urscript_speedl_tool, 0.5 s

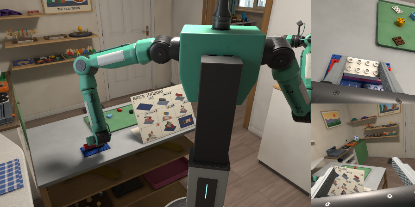R 621 306 1349, -86 7 50, 50 2 86, 110. L -374 832 1156, -43 58 69, 85 1 52, 62. Base. Camera 1700, -1 46 89, 100 1 0

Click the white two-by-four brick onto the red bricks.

speedl(in_tool([0.001, -0.002, 0.006, 0.00, 0.00, 0.00]), a=5) # right
rq_move(0) # right
speedl(in_tool([0.016, -0.003, -0.012, 0.00, 0.06, 0.00]), a=5) # left
rq_move(76) # left
set_base([0.000, 0.000, 0.000])
